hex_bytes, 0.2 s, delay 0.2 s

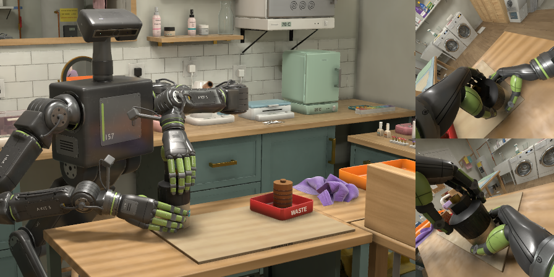R -93 552 1711, 75 37 55, 62 -9 -78, 81, tips 21 2 125, 21 100 126, 4 95 125, -13 93 122, -28 95 107. L -92 479 1714, -1 100 0, -26 0 97, 80, tips 14 -1 124, 22 -95 126, 4 -96 125, -13 -91 122, -27 -90 108. Base. Camera 600, 0 21 98, 100 0 0

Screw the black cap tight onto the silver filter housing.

7F47FE7A28008008000007EA82780B7FF8287F48008008007FF8278028008137F47FE80679F7FE7FE7F50008017E28168017E27FE8008008007FF7EE802800800800800800800
